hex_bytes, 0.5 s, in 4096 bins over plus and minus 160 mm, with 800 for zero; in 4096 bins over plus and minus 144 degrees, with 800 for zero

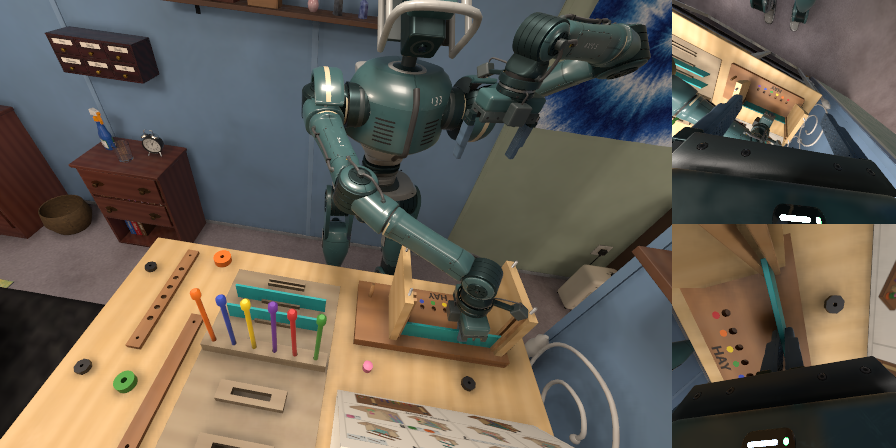R 352 649 339, 18 98 -3, -11 -1 -99, 5. L 339 303 565, 0 100 0, 99 0 13, 110. Base. Camera 719, 6 69 72, 100 -9 0

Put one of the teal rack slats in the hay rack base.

7F480380C806801804D5A800800800800800800000800800800
